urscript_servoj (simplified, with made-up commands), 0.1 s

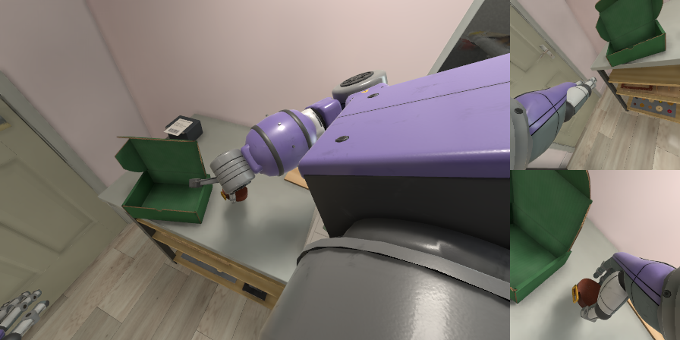R joints 73 71 -89 132 27 -93 120, 361 -313 918, 1 0 -100, 63 -78 0, 56, tips 17 10 124, 20 91 126, 3 71 127, -13 72 121. L joints 71 69 -82 129 37 -52 49, 397 179 932, 0 0 -100, -91 42 0, 30, tips 55 -104 74, 26 -143 97, 4 -153 102, -18 -145 97. Torso joints 499. Base. Head -53 47. Camera 95 -64 1392, 41 -54 -73, -80 -60 0
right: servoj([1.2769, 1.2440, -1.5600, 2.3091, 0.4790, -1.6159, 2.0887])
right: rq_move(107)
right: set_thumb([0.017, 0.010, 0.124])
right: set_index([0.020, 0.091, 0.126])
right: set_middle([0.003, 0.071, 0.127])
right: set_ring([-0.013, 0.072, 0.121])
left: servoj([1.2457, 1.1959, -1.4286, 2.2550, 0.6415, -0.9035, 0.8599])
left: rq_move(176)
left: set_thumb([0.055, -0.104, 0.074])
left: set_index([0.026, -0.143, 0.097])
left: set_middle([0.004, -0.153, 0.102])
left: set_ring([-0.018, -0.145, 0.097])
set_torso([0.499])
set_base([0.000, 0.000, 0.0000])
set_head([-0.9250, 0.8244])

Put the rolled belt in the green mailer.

right: servoj([1.3091, 1.0714, -1.5553, 2.2644, 0.4980, -1.7081, 2.0879])
right: rq_move(146)
right: set_thumb([0.016, 0.022, 0.123])
right: set_index([0.021, 0.091, 0.126])
right: set_middle([0.004, 0.058, 0.123])
left: servoj([1.2464, 1.1974, -1.4278, 2.2567, 0.6420, -0.9028, 0.8601])
left: rq_move(177)
left: set_middle([0.005, -0.152, 0.103])
left: set_ring([-0.017, -0.145, 0.098])
set_base([0.000, 0.000, 0.0002])
